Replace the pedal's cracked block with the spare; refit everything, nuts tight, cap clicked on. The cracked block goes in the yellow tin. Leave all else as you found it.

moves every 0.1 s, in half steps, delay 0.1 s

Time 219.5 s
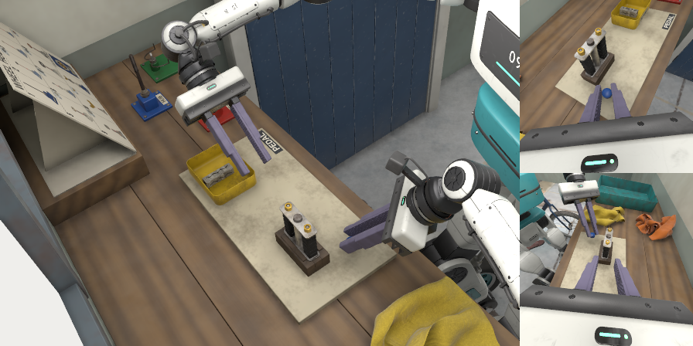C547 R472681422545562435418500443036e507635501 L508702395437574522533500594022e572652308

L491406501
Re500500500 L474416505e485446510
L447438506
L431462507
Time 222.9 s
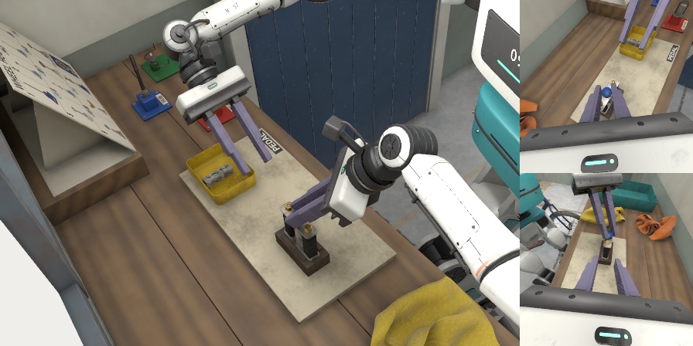C547 R472680422545562435418499443036e507635501 L486687399437574521533501594022e561642316

L507526496499498491500
L503516498500500496500
L501506497501500497500
L499502498
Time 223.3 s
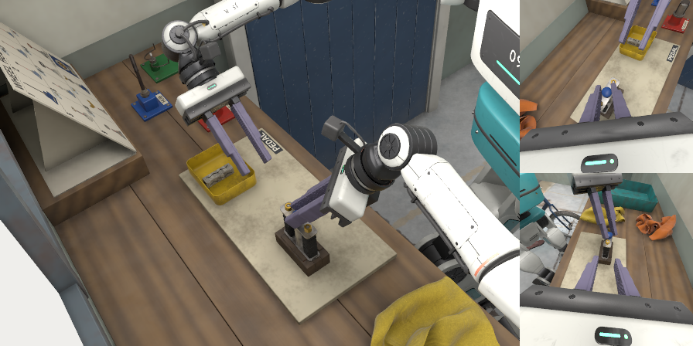C547 R472681422545562435418500443036e507635501 L486687399437575521533500595022e561642316

hold
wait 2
L500502500500500500500
L500498500
L498494501501500502500
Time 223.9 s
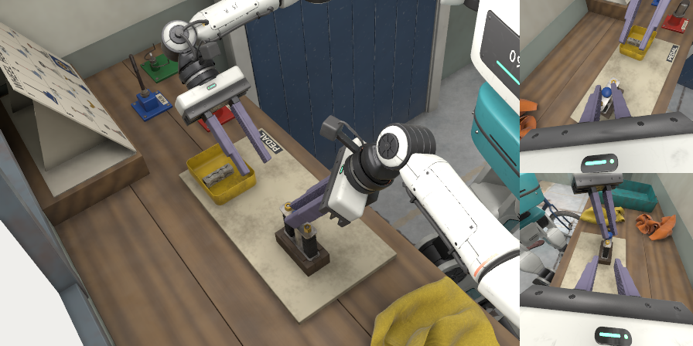C547 R472680422545562435418500443036e507635501 L486687398438575522533500595022e561642316

L498490501
hold
hold
hold
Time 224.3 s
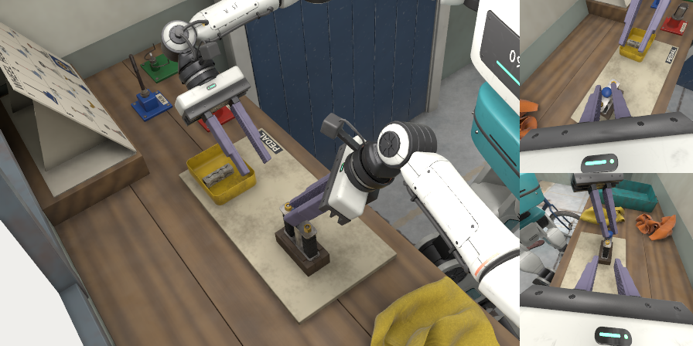C547 R472680422545562435418500443036e507635501 L486686399437574522533500595022e561641316

L500492500
L500484500
L500488500
hold
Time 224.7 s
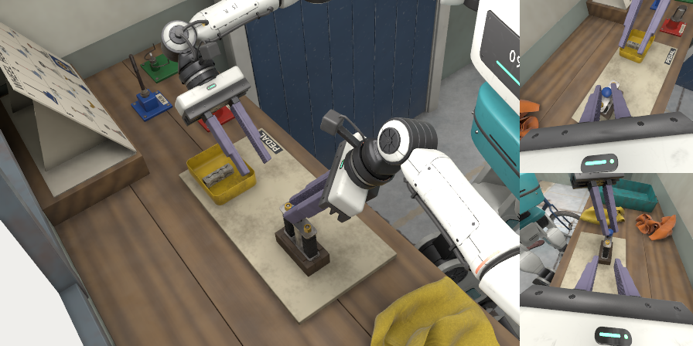C547 R472680422545562435418500443036e507635501 L486684399437574522533500595022e561641316

L500506500
L500512500
L500516500
L500516500
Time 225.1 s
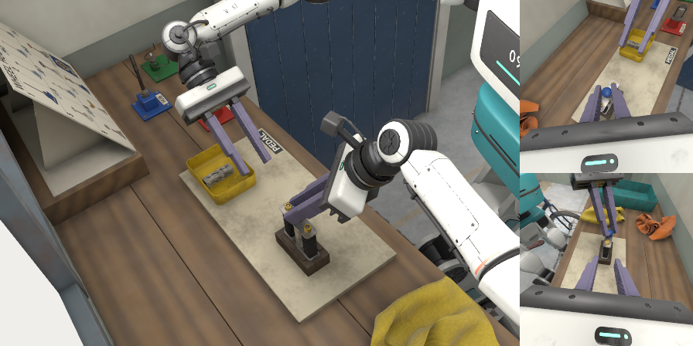C547 R472681422545562435418500443036e507635501 L486685399437574522533500595022e561641316

L500510500
hold
hold
L500500500
